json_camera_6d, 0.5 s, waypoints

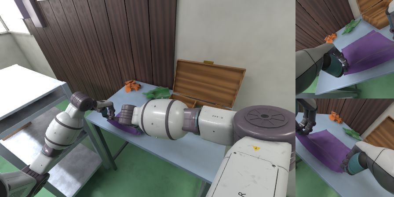R -49 176 822, 8 79 61, 29 -60 74, 0, tips 19 49 154, 30 61 155, 4 61 154. L -250 125 909, 8 79 61, -39 59 -71, 0, tips 24 -53 151, 32 -70 155, 6 -63 152. Base. Camera 1554, -8 -79 -61
{"right": {"position": [-0.049, 0.176, 0.822], "rotation": [-0.955, -0.118, 0.273, 0.287, -0.604, 0.743], "gripper": 0.000, "thumb": [0.019, 0.049, 0.154], "index": [0.030, 0.061, 0.155], "middle": [0.004, 0.061, 0.154]}, "left": {"position": [-0.250, 0.125, 0.909], "rotation": [0.915, 0.182, -0.359, -0.394, 0.589, -0.706], "gripper": 0.000, "thumb": [0.024, -0.053, 0.151], "index": [0.032, -0.070, 0.155], "middle": [0.006, -0.063, 0.152]}, "base": [0.000, 0.000, 0.000]}

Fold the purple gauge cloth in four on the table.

{"right": {"position": [-0.045, 0.142, 0.812], "rotation": [-0.960, -0.126, 0.251, 0.270, -0.660, 0.701], "gripper": 0.000, "thumb": [0.026, 0.087, 0.136], "index": [0.028, 0.037, 0.143], "middle": [0.007, 0.050, 0.148]}, "left": {"position": [-0.250, 0.099, 0.891], "rotation": [0.915, 0.167, -0.367, -0.383, 0.645, -0.661], "gripper": 0.000, "thumb": [0.026, -0.081, 0.138], "index": [0.029, -0.047, 0.144], "middle": [0.006, -0.057, 0.149]}, "base": [0.000, 0.000, 0.000]}
